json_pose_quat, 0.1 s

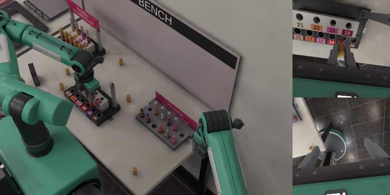R 460 -294 282, 0 0 -100, 0 -100 0, 110. L 377 293 114, 0 -1 -100, 7 -100 1, 16. Camera -81 -697 1434, 38 50 -78, 78 -63 -3
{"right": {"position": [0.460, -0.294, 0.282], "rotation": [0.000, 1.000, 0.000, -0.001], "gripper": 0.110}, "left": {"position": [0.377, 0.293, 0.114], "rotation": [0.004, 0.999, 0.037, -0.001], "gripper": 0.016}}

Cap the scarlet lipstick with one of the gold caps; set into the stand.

{"right": {"rotation": [0.000, 1.000, 0.000, -0.002]}, "left": {"position": [0.374, 0.319, 0.100], "rotation": [0.001, 0.999, 0.037, -0.001], "gripper": 0.000}}
